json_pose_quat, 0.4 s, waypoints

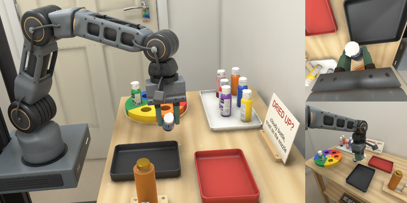R 494 -215 100, 1 -10 -99, -100 -2 -1, 32. Base. Camera 474 -928 492, -2 90 -43, 100 -2 -9
{"arm": {"position": [0.494, -0.215, 0.100], "rotation": [0.032, 0.712, -0.700, 0.039], "gripper": 0.032}, "base": [0.000, 0.000, 0.000]}

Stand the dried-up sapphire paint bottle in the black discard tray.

{"arm": {"position": [0.487, -0.252, 0.104], "rotation": [0.169, 0.726, -0.637, 0.197], "gripper": 0.028}}
